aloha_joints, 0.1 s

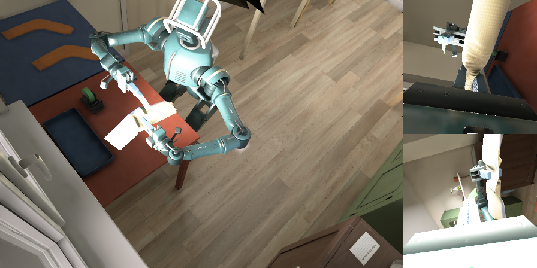R joints 86 22 -63 98 -60 34 -117, 429 134 353, -2 100 -7, 0 -7 -100, 1. L joints 104 70 -103 93 5 65 -1, 465 206 273, 3 -100 1, 1 -1 -100, 16. Torso joints 252. Base. Camera 858 762 1331, -44 -29 -85, -73 66 16
[1.808, 1.213, -1.795, 1.624, 0.094, 1.137, -0.020, 0.15, 1.508, 0.387, -1.100, 1.711, -1.046, 0.587, -2.040, 0.01, 0.252, 0.000, 0.000, 0.000]

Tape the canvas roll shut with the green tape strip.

[1.808, 1.214, -1.795, 1.624, 0.094, 1.138, -0.019, 0.08, 1.507, 0.388, -1.100, 1.712, -1.048, 0.584, -2.039, 0.00, 0.252, 0.000, 0.000, 0.000]
